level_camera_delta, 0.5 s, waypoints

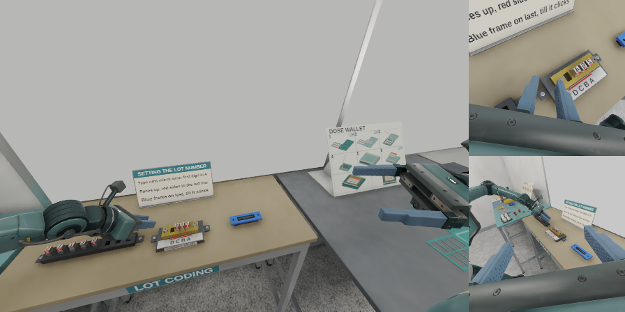R 262 213 246, -96 14 22, 22 -4 97, 110. L -269 434 353, 34 74 58, 86 0 -51, 26. Base. Camera 521, 0 49 87, 100 0 0

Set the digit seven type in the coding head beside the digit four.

R500501500 L431498489503411500503
